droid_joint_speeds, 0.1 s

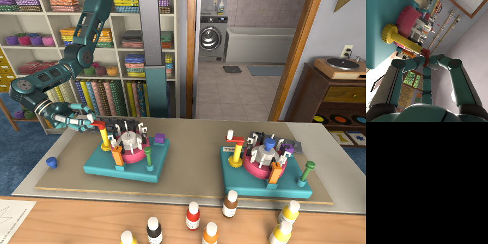R joints -63 39 51 45 -96 -95, 94 522 161, -94 33 -8, -7 4 100, 10, tips 0 -12 151, 12 7 151, -13 7 151. Torso joints 754. Base. Camera -167 1089 559, -8 -80 -59, -100 10 0

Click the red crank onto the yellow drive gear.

[-0.01, -0.02, 0.13, 0.01, -0.07, 0.09, 0.78, 0.000, 0.000, 0.000, 0.000, 0.000, 0.000, 0.000, 0.000, 0.000, 0.000, 0.000, 0.000, 0.00]
